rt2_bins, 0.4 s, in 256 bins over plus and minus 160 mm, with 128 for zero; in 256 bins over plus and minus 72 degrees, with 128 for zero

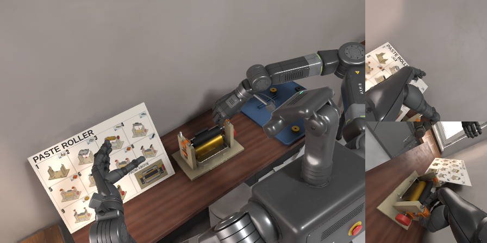R 479 -51 135, 40 -2 -91, -3 100 -4, 22, tips 15 28 124, 21 65 126, 4 65 125, -12 58 122, -28 60 109. L 355 366 360, 47 -88 7, -88 -47 -3, 96, tips 15 12 123, 21 -106 124, 4 -106 125, -13 -107 122, -28 -104 102. Base. Camera -253 456 1002, 66 -30 -69, -51 -85 -11

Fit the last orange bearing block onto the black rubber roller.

0 128 128 125 128 128 128 235 128 128 128 128 128 128 128 128 128 128 128 128 128 128 128 128 128 128 128 128 128 0 128 128 128 128 128 128 128 128 128 128 128 128 128 128 128 128 128 128
